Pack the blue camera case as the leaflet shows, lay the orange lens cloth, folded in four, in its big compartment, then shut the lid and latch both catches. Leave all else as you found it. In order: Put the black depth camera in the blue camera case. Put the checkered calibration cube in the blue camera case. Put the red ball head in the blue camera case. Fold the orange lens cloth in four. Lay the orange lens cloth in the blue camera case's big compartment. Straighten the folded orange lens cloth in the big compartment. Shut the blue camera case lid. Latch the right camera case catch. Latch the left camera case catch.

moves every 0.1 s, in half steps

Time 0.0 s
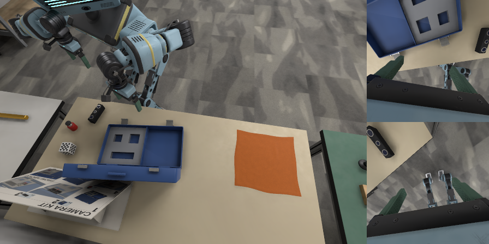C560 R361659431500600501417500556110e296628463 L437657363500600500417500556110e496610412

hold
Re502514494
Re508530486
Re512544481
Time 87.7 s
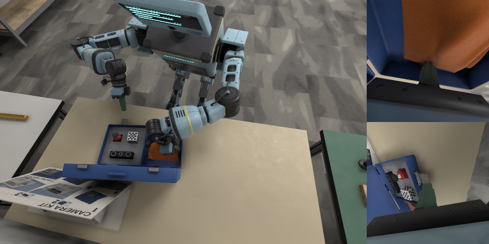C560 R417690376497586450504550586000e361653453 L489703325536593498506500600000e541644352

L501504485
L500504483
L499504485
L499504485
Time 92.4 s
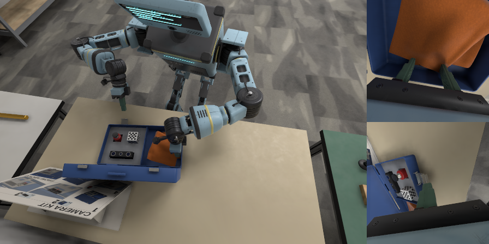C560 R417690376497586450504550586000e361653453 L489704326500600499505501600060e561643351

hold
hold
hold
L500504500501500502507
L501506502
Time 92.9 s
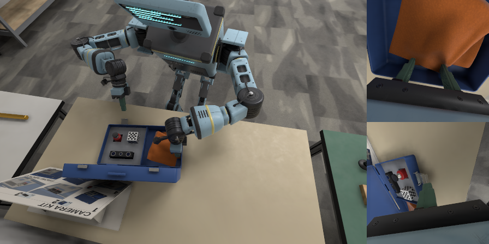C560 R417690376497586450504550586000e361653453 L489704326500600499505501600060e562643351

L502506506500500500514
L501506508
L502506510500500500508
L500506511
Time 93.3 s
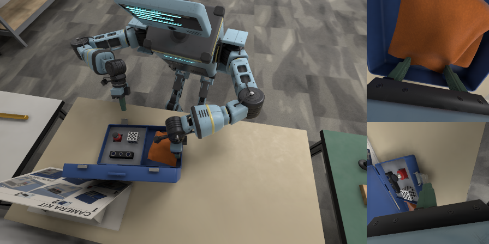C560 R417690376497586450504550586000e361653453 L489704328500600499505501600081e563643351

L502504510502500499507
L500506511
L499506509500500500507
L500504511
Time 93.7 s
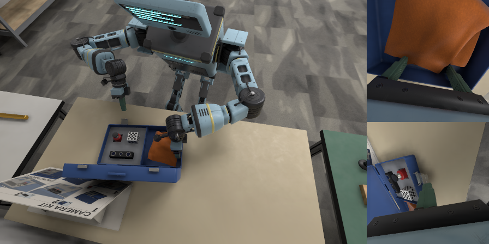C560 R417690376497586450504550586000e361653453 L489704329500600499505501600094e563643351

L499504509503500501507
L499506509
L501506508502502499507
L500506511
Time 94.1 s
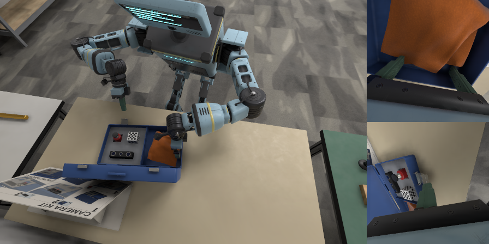C560 R417690376497586450504550586000e361653453 L489704331499600498505502600109e564643351

L499506509
hold
hold
hold
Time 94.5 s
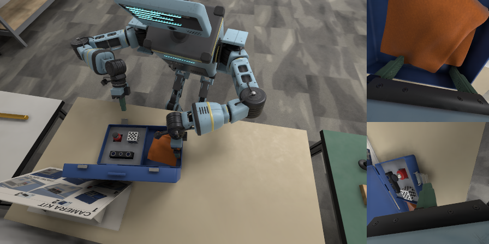C560 R417690376497586450504550586000e361653453 L489704332500600498505502600110e564643351

L501496504
L501486504504500500491
L500476500
L500474500502500499475
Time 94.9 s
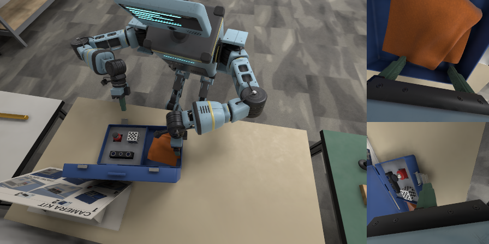C560 R417690376497586450504550586000e361653453 L489701332499600499505501600101e564642351

L500484500
L500494500500500500471
L500498500
L501498502500500500471
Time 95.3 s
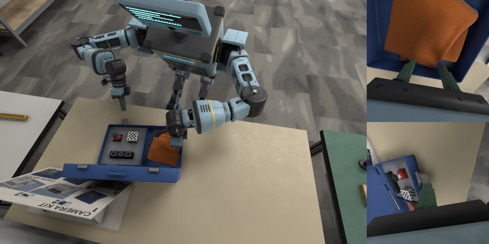C560 R417690376497586450504550586000e361653453 L489699333500600500505500600058e564641351

hold
L500502500502500499488
L500510500
L501520502
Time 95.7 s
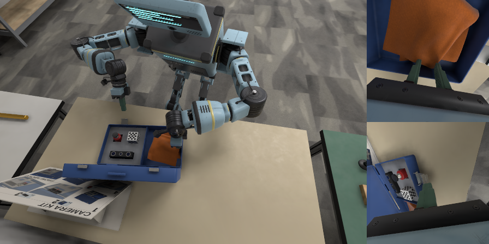C560 R417690376497586450504550586000e361653453 L489701333500600501505499600032e564642351

L501522502
L500518500
L500510500
hold
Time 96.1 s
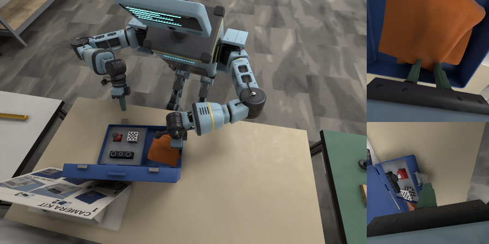C560 R417690376497586450504550586000e361653453 L489703333500600500505500600032e564644351

hold
L500504500498500501500
L500508500492500501500
hold
L502506499496500500500
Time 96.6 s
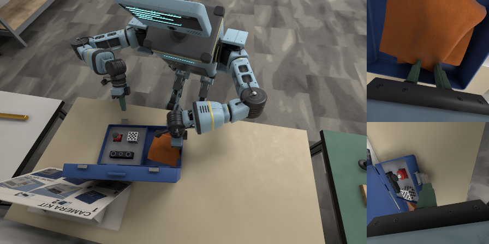C560 R417690376497586450504550586000e361653453 L489704333499600496505504600032e565643351

hold
hold
L500506500
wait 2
L500506500502502499495
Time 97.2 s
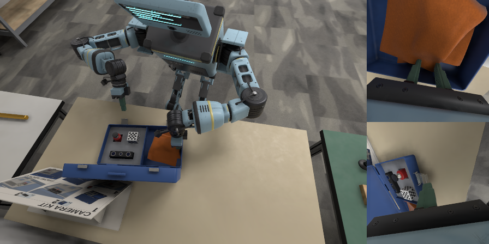C560 R417690376497586450504550586000e361653453 L489704333499600495505505600032e565643351

L502506499499502498500
L502506499497500499494
hold
L501508497500500500494
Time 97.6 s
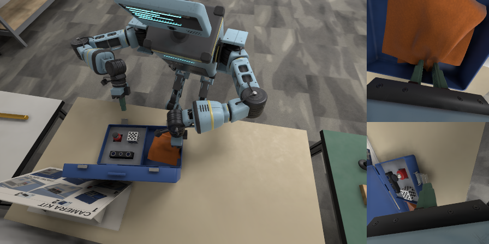C560 R417690376497586450504550586000e361653453 L489704333500600494506506600022e565643351

L501506497497500499500
L501506497497500499494
hold
L501506497498500501496
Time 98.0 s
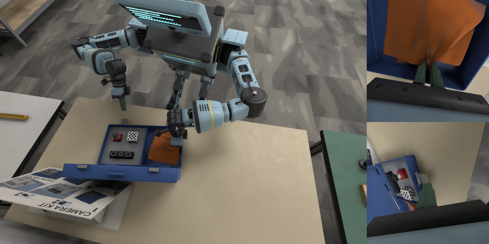C560 R417690376497586450504550586000e361653453 L489704333500600493506507600008e565643351

hold
L500506496496500500500
hold
hold
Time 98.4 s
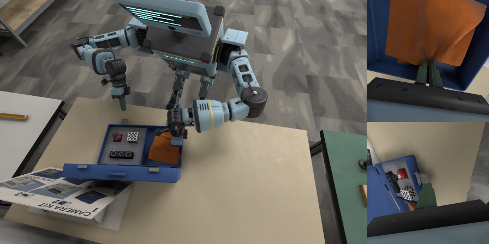C560 R417690376497586450504550586000e361653453 L489704333500600492506508599008e565643351

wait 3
L499500498
L499492498
L499480498
L500468500
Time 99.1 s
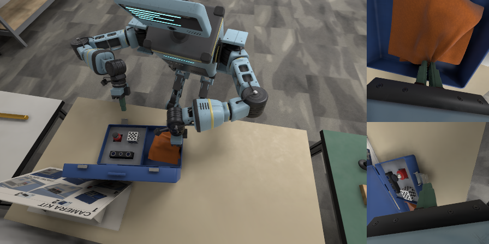C560 R417690375497586450504550586000e361653453 L489702333500600491506509599007e565642351

L497464503502500499500
L494462507504500500500
L493462509509500501500
L493462509511500500500
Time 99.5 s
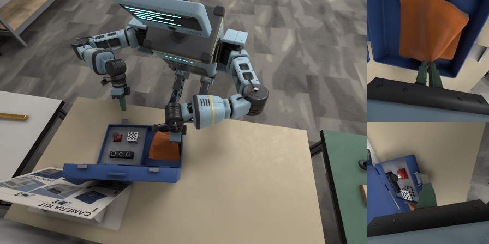C560 R417690376497586450504550586000e361653453 L488693334500600496506504600007e565639351

L494470507508500499500e488482502
L495478504
L497488503502500499500
hold
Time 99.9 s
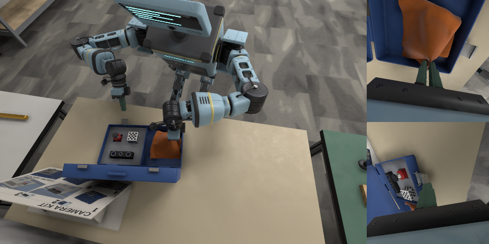C560 R417690376497586450504550586000e361653453 L487689335500600499506501600007e563636352

hold
hold
L501504508500496500500
L500506517500492500500
L502510527503488501500
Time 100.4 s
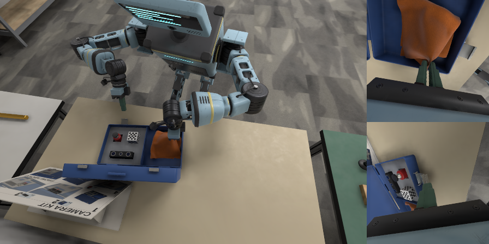C560 R417690376497586450504550586000e361653453 L488689337500600499503501600007e563637352

L500514534503486501500
L501522532502490499500
L501526525500494500500
L501530519
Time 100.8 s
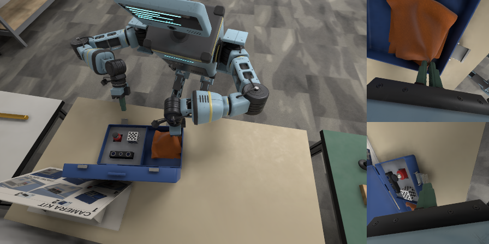C560 R417690376497586450504550586000e361653453 L488694343500600500495500600007e565638352

L502530516
L500526513502500499500
L499518509
L500510504
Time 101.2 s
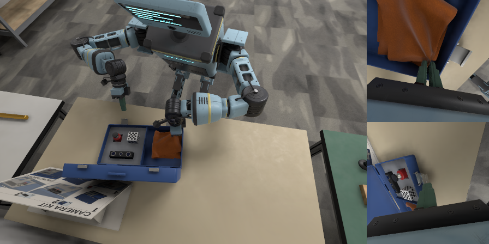C560 R417690376497586450504550586000e361653453 L488699346500600501495499600007e565641351

hold
hold
hold
L498504501500506500500e498494501
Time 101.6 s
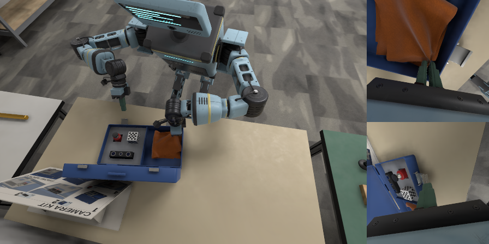C560 R417690376497586450504550586000e361653453 L488700346500600501495499600007e565641351

L499510503500512500500
L499512503498514501500
L499512503498514501500
L498506501500508500500
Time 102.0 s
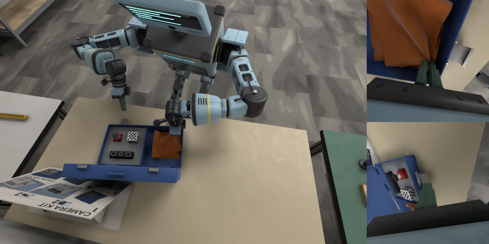C560 R417690376497586450504550586000e361653453 L488702347500600500505500600007e565642351

hold
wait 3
L501502502
L501504502
L500506500
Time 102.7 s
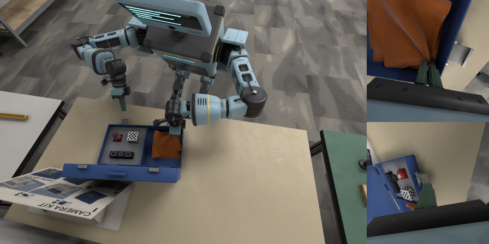C560 R417690376497586450504550586000e361653453 L487702347500600500505500600007e564642351

hold
L500504500
L499504498500500500506
L500502496
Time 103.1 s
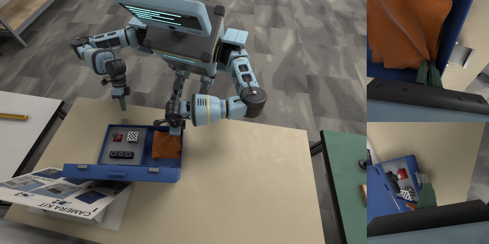C560 R417690376497586450504550586000e361653453 L487703347500600500505500600007e564643351

L500500494500500500512
L499500492
L497500493500500500507
L497500493
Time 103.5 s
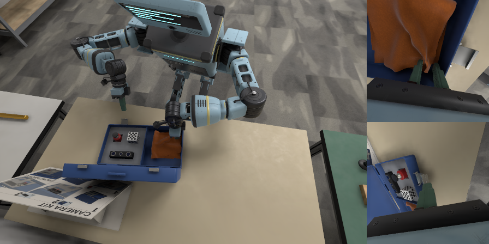C560 R417690376497586450504550586000e361653453 L487703345500600500505500600026e564643351

L497500493500500500506
L499500492
L498498494
L499494498
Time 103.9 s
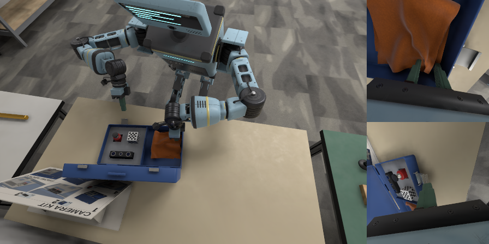C560 R417690376497586450504550586000e361653453 L487703344500600500505500600032e564643351

L498494501
hold
hold
hold
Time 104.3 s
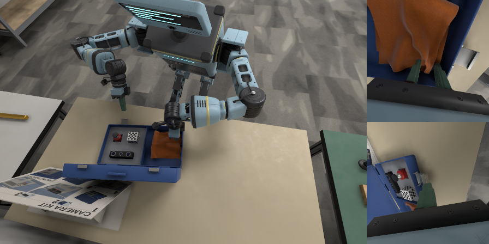C560 R417690376497586450504550586000e361653453 L487703344500600500505500600032e563643351

L500488500
L500476500
L499462498
L498456494
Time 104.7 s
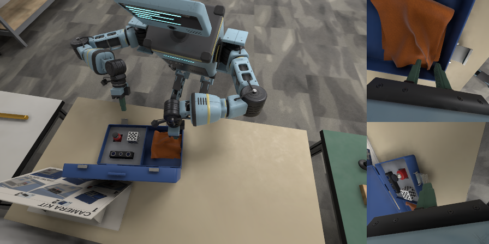C560 R417690376497586450504550586000e361653453 L486696344500600500505500600032e563641351

L486456480
L475462467
L467472457
L465478451
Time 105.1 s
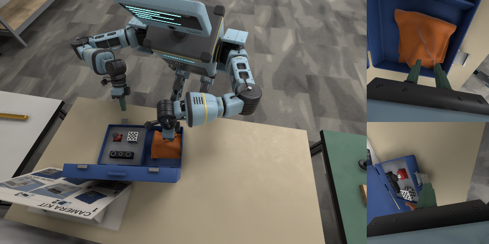C560 R417690376497586450504550586000e361653453 L481689336500600501505499600032e558638351

L471484457e458492503
L479488472e469492503
L488494485e484496502
Le496494501
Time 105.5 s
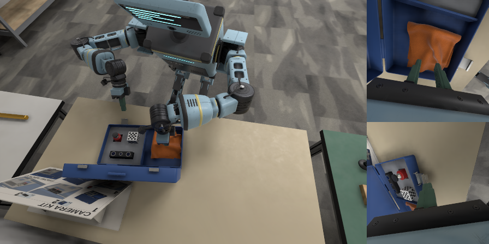C560 R417690376497586450504550586000e361653453 L477687331500600501505499600032e551637352

hold
hold
hold
hold
L508504493499502498495
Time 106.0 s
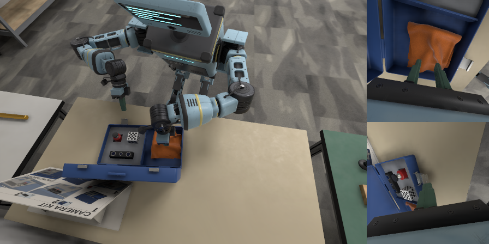C560 R417690376497586450504550586000e361653453 L477687331500600500505500600032e551636352

L516510485499502498484
L526520478498500501500
L532524471498498501491
L535524468498500501500
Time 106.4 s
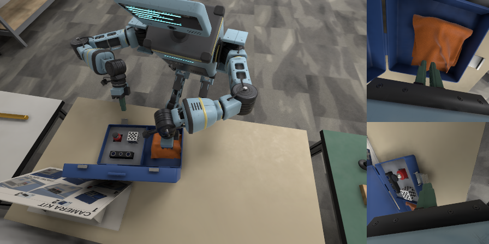C560 R417690376497586450504550586000e361653453 L482690326500600499506501600005e555638351

L533524468498500501495
L525530476497500499500
L519532482497500499500
L510532492
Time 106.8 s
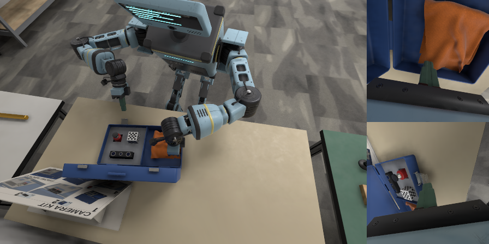C560 R417690376497586450504550586000e361653453 L488697321500600498506502600000e559642351

L504530499
L500526500
L500518500
L500510500
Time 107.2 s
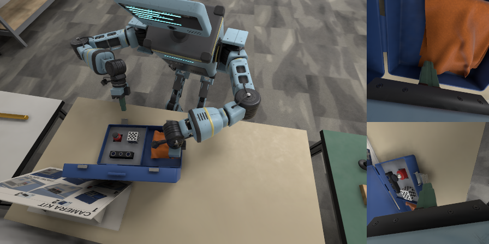C560 R417690376497586450504550586000e361653453 L488702320500600498506502600000e559645351

hold
hold
hold
L500502500
L500506500
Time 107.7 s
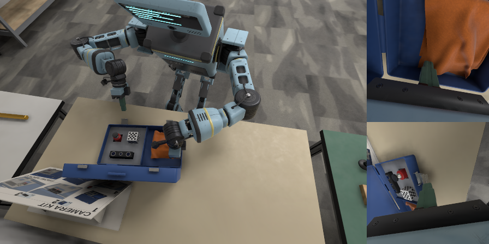C560 R417690376497586450504550586000e361653453 L488703320500600498506502600000e559645350

L500508500
hold
L500502500
L500504500
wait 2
L499502498
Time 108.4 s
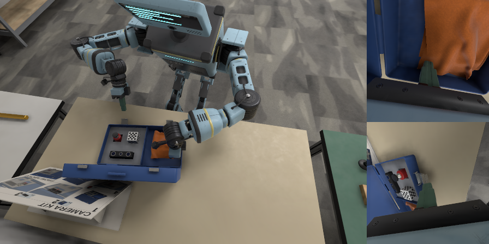C560 R417690376497586450504550586000e361653453 L488704320500600498506502600000e559646350

L500502494
L498502490
L498502488
L498502490
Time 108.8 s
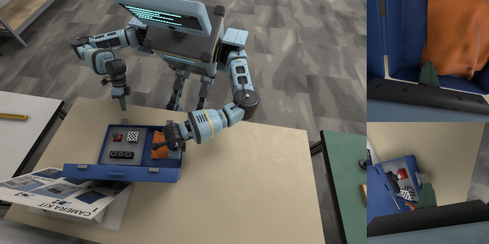C560 R417690376497586450504550586000e361653453 L488704319500600498506502600000e558646350

L498502490
L499502492
hold
L499502498
hold
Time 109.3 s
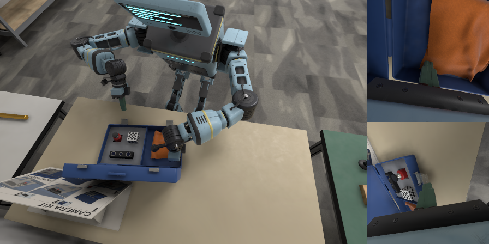C560 R417690376497586450504550586000e361653453 L487704317500600498506502600000e557646350

hold
L499502498
L498502494
L499502492
L499502492
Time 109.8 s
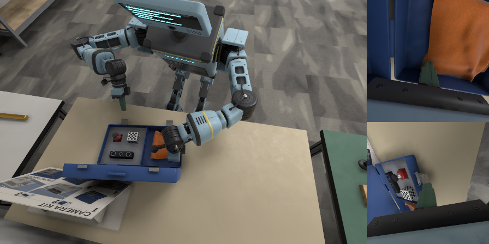C560 R417690376497586450504550586000e361653453 L487704316500600498506502600000e557646350

L499502492
L500500494
L499488496
L500472500
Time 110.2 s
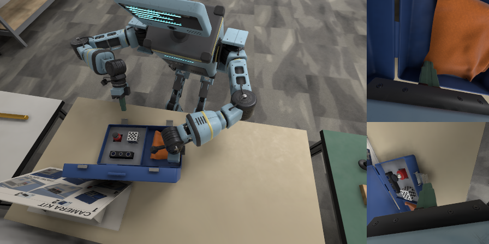C560 R417690376497586450504550586000e361653453 L487702315500600498506502600000e556646350

L501448508
L499428515498500501510
L497412514494500500508e507452506
L494406507487500500526e504448509
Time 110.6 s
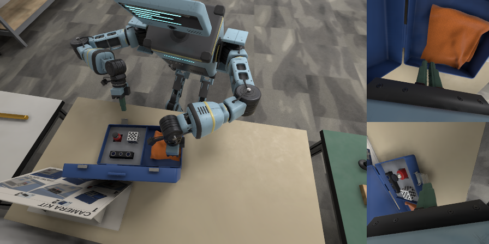C560 R417689376497586450504550586000e361653453 L487686318500600494506506600006e557639351

L488404485477500502500e495448510
L485408465468500501535e485448512
L481404454465500503500e482446515
L481406454464500501523e478450517
